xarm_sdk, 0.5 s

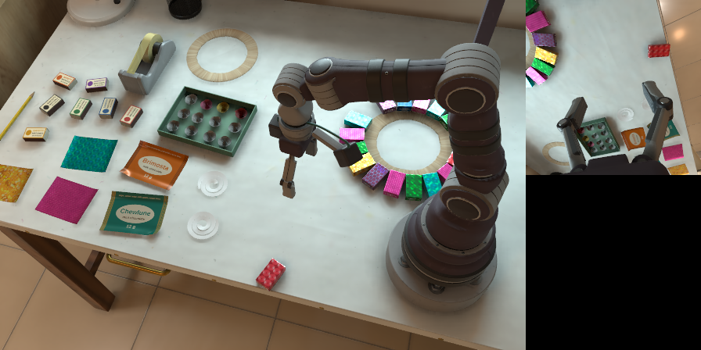R 233 -10 195, 0 -1 -100, 17 99 -1, 68. Camera 109 381 851, 23 -48 -85, -95 -28 -10
arm.set_servo_cartesian([233.0, -10.3, 195.2, -179.5, -0.2, 170.2])
arm.set_gripper_position(628)

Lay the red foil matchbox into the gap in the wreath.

arm.set_servo_cartesian([260.5, 81.3, 88.2, -179.9, 0.1, 161.9])
